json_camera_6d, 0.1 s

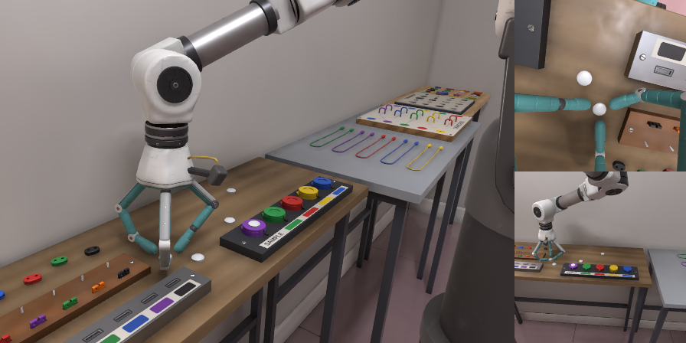R -144 150 680, -8 94 33, -76 16 -63, 30, tips 0 -22 168, 18 10 168, -19 10 168. Base. Camera 374, 6 -93 -35
{"arm": {"position": [-0.144, 0.150, 0.680], "rotation": [0.640, 0.302, -0.706, -0.764, 0.156, -0.626], "gripper": 0.030, "thumb": [0.000, -0.022, 0.168], "index": [0.018, 0.010, 0.168], "middle": [-0.019, 0.010, 0.168]}, "base": [0.000, 0.000, 0.000]}

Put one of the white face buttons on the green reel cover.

{"arm": {"position": [-0.145, 0.155, 0.681], "rotation": [0.640, 0.303, -0.706, -0.764, 0.155, -0.626], "gripper": 0.030, "thumb": [0.000, -0.022, 0.168], "index": [0.019, 0.010, 0.168], "middle": [-0.018, 0.010, 0.168]}, "base": [0.000, 0.000, 0.000]}
